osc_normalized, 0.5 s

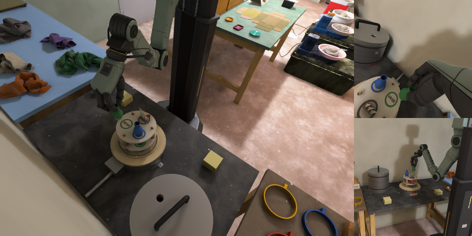R 569 215 309, 1 -1 -100, 96 28 0, 13, tips 19 39 149, 31 70 150, 8 72 150, -13 51 67. Base. Camera 767 671 816, -49 -40 -78, -70 71 8

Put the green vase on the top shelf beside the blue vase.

[-0.100, 0.081, -0.084, 0.002, -0.004, 0.106, 1.00, 0.000, 0.000, 0.000, 0.000, 0.000, 0.000, 0.000, 0.000, 0.000, 0.000, 0.000, 0.000, 0.000, 0.000, 0.000]
